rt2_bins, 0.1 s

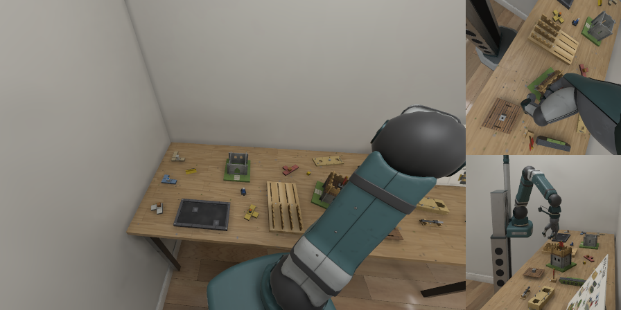R 270 -446 991, -34 -49 -80, 46 65 -60, 0, tips 48 38 101, 20 42 107, 6 43 74. Base. Camera 19 154 1552, 68 -17 -71, -24 -97 0

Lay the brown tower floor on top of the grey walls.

0 117 114 124 128 128 142 255 128 128 128 128 128 128 128 128 128 128 128 128
